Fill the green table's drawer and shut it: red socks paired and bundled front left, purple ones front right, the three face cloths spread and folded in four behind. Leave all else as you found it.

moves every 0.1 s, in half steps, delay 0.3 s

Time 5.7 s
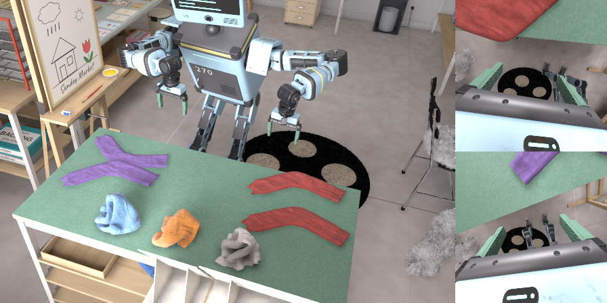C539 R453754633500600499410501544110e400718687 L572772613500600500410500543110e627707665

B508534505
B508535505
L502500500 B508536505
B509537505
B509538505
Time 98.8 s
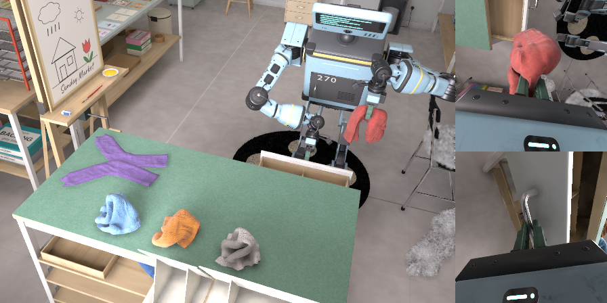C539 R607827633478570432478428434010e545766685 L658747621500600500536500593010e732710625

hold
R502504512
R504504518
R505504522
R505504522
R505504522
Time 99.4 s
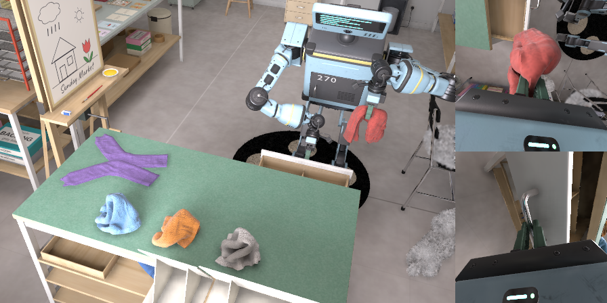C539 R607827635478570432478428434010e545767685 L658747620500600500536500593010e732710625

R506504523
R506504523
R505504522504500501500
R505504522
R505504522
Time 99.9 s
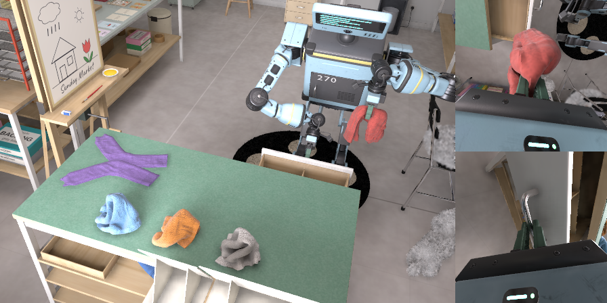C539 R608827638478570432478428434010e545768686 L658747620500600500536500593010e732710625

R505502522
R505502522
R507502521
R508502523
R508502523e504500499
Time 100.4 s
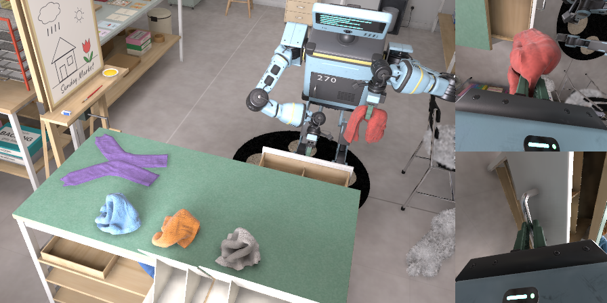C539 R609827641478570432478429433010e546769687 L658747620500600500536500593010e732710625

R507502521e504500499
R507502521e503504501
R508502523e503506501
R508502523
R507502521
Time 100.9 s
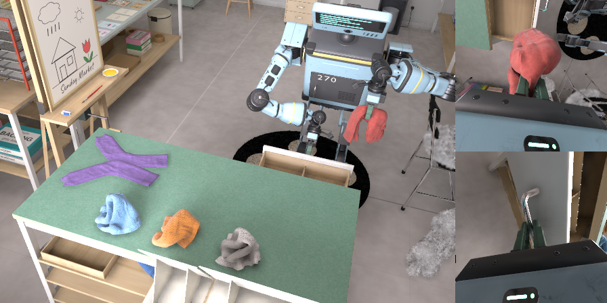C539 R610827644478570432478429433010e547770687 L658747620500600500536500593010e732709625

R507502521
R507502521
R507502521
R507502521
R507502521
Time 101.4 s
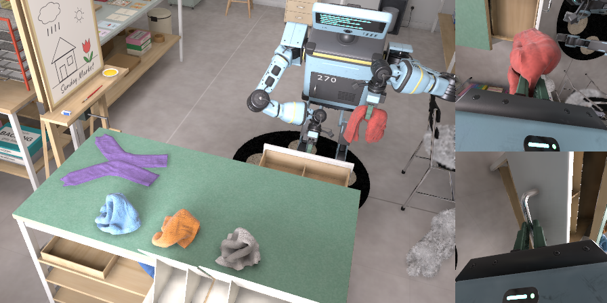C539 R611827647478570432478429433010e547771687 L658747620500600500536500593010e732710625

R507502521
R508502523
R508502523
R507502521
R507502521
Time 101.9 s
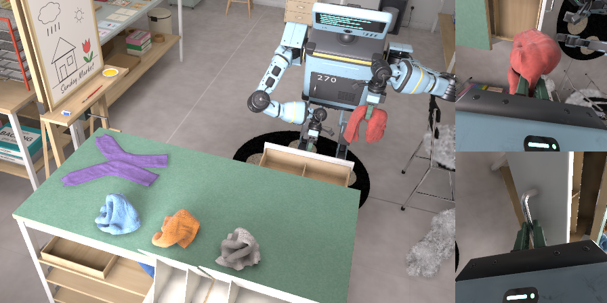C539 R612827650478570432478429433010e548772688 L658747620500600500536500593010e732710625

R507502521
R507502521
R507502521
R507500521
R507500521
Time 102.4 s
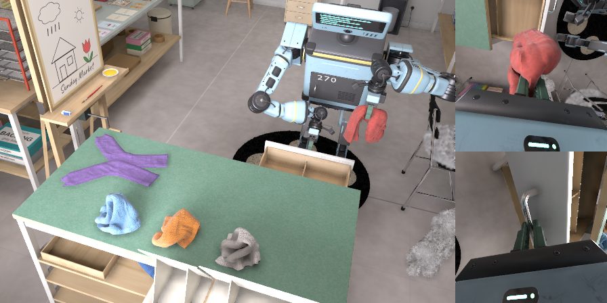C539 R613827653478570432478429433010e549773688 L658747620500600500536500593010e732710625

R507500521
R508500523
R508500523
R507500521
R506500519
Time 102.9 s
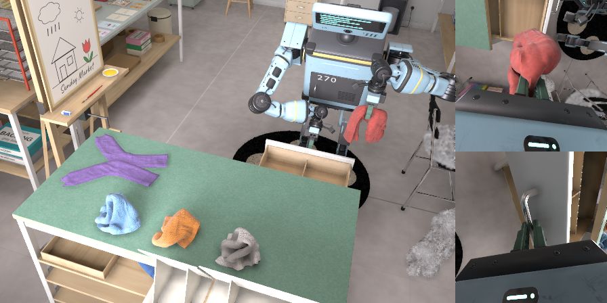C539 R614827656478570432478429433010e549775689 L658747620500600500536500593010e732710625

R507500521e507502496
R507500521
R507500521
R507500521
R507500521
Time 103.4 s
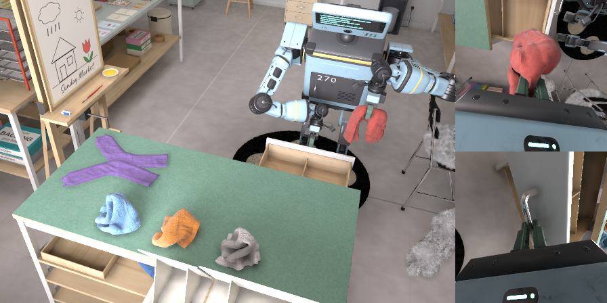C539 R615827659478570432478429433010e550776689 L658747620500600500536500593010e732710625

R507500521
R509500520
R509500520
R509500520502498499500
R509500520
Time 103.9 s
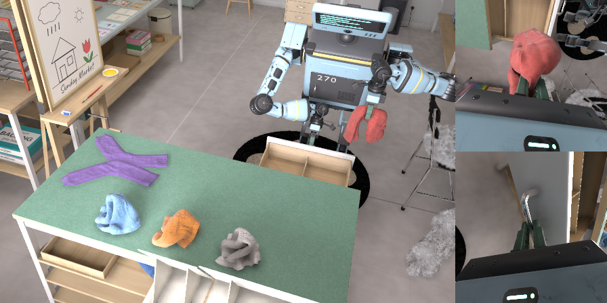C539 R616827662478570432478429433010e552777689 L658747620500600500536500593010e732710625

R509500520
R509500520
R509500520
R509500520
R509500520
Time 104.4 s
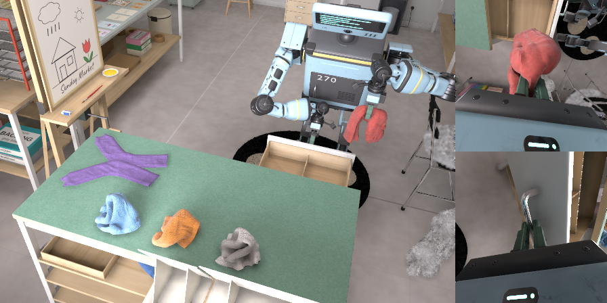C539 R617827665478570432478429433010e553778690 L658747621500600500536500593010e732710625

R509500520
R508500518
hold
hold
hold
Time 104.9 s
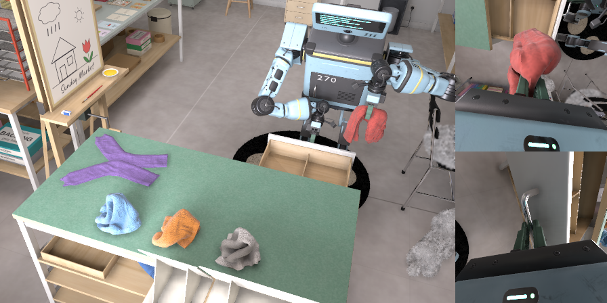C539 R618827668478570432478429433010e554780691 L658747621500600500536500593010e732710625

hold
B499500500
B497500500
B495500500
B493500500
B491500500
B490500501
B488500501
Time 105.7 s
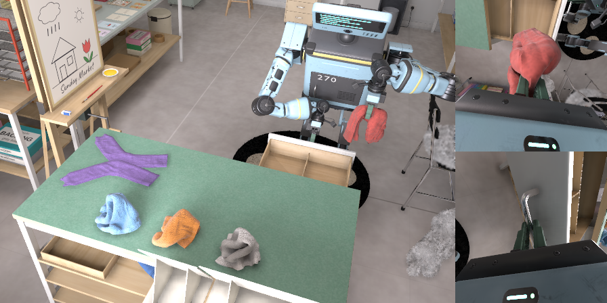C539 R618827669478570432478429433010e554780692 L658747621500600500536500593010e732710626

B487500500
B487500500
B486500500
B485500501
B484500501
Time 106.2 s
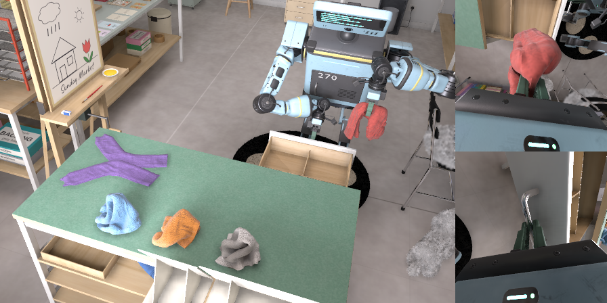C539 R620827675478570432478429433010e556780697 L660747627500600500536500593010e734710632

B484500500
B484500500
B484500500
B485500501
R502500506502500499500 B502500500
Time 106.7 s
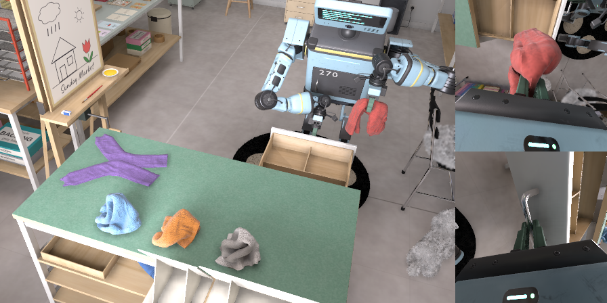C539 R623827683478570432478429433010e559780705 L663747635500600500536500593010e737710640

hold
hold
hold
R500500500498500501500
hold
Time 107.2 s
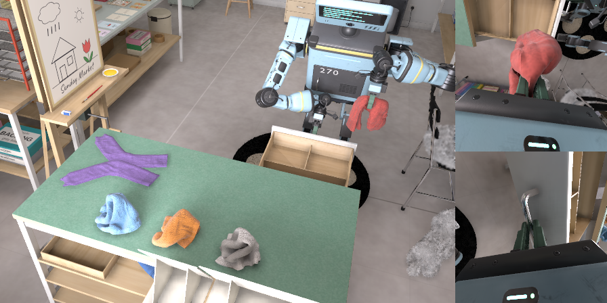C539 R624827685478570432478428434010e560780708 L664747638500600500536500593010e738710643

hold
hold
hold
hold
R500500500
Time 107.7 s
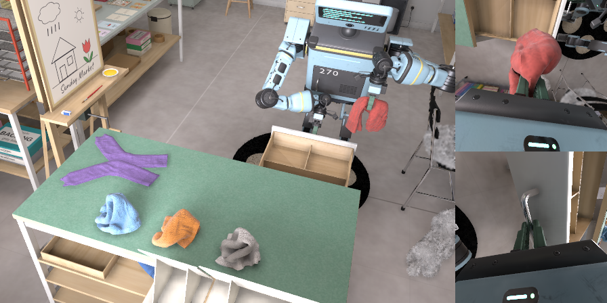C539 R624827685478570432478429434010e560780708 L664747638500600500536500593010e738710643

hold
hold
hold
hold
hold
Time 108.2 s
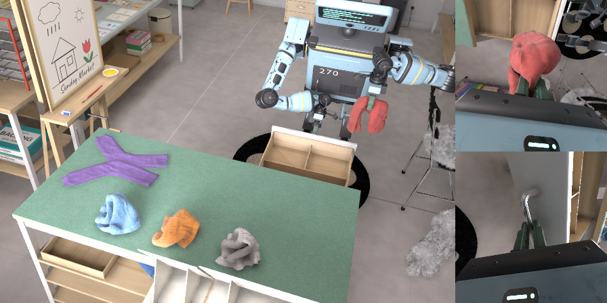C539 R624827685478570432478429434010e560780708 L664747638500600500536500593010e738710643

hold
hold
hold
hold
hold
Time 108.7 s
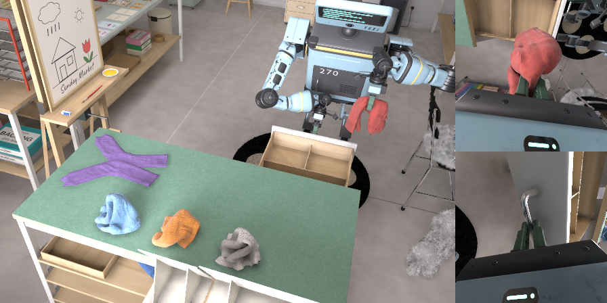C539 R624827685478570432478429434010e560780708 L664747638500600500536500593010e738710643

hold
hold
hold
hold
hold
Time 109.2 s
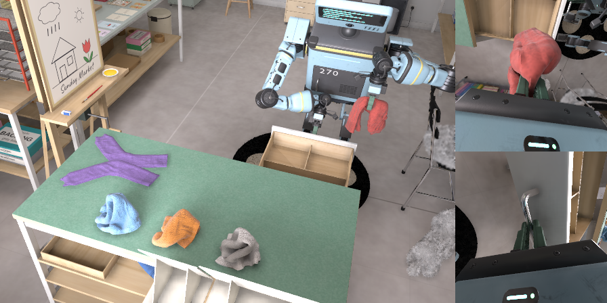C539 R624827685478570432478429434010e560780708 L664747638500600500536500593010e738710643

hold
hold
hold
hold
hold
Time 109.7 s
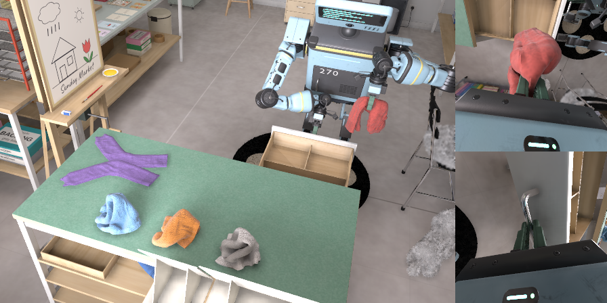C539 R624827685478570432478429434010e560780708 L664747638500600500536500593010e738710643

hold
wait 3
R500500500500500500510
R500500500500500500504
R500500500500500500510
hold
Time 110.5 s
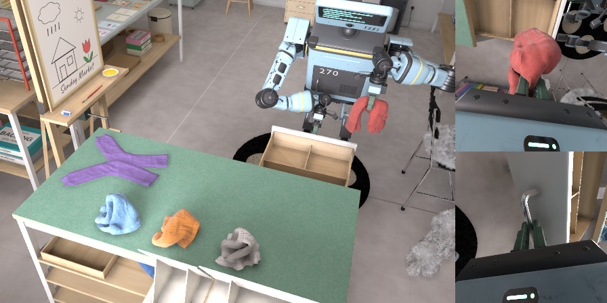C539 R624827685478570432478429434010e560780708 L664747638500600500536500593010e738710643

hold
hold
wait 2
R503492510506500498500
R506484517513502494505
R507474523522504489500
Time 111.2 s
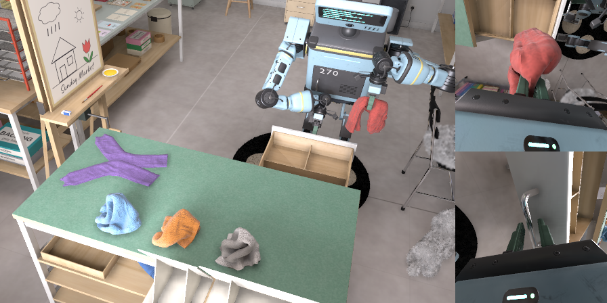C539 R624827685478570432478429434028e560780708 L664747638500600500536500593010e738710643

R507468521527504487500
R504464513529506486500
R501460508529506486500e486488496
R497458505527506487500e485476486
R496456501527508487500e481464481
